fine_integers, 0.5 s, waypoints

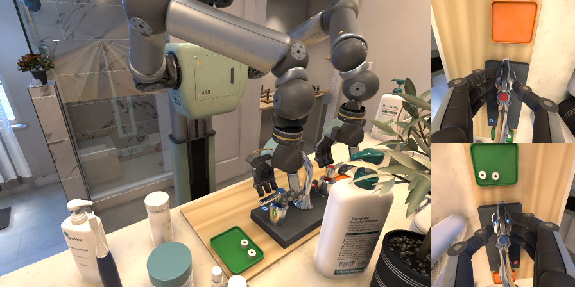R 559 -111 129, -8 0 -100, -100 -1 8, 31, tips 0 -25 145, 23 23 146, 0 23 146, -23 23 146. L 557 130 129, -8 2 -100, 100 -3 -9, 31, tips 0 25 145, 23 -23 147, 0 -23 147, -23 -23 147. Base. Camera 863 -468 467, -77 48 -41, 53 85 -1
55877,-11073,12871,21996,-21673,-885,3113,0,-2542,14476,2303,2340,14624,0,2340,14624,-2303,2341,14624,55725,12954,12872,-22014,-21397,767,3066,0,2519,14491,2303,-2317,14661,0,-2317,14661,-2303,-2317,14661,0,0,0

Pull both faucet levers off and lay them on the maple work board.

55857,-11067,12878,21996,-21670,-893,1543,0,-1771,14473,2303,1571,14622,0,1572,14622,-2303,1572,14622,55709,12960,12875,-22017,-21399,765,1266,0,1602,14488,2303,-1349,14663,0,-1349,14663,-2303,-1349,14662,-5,-7,3
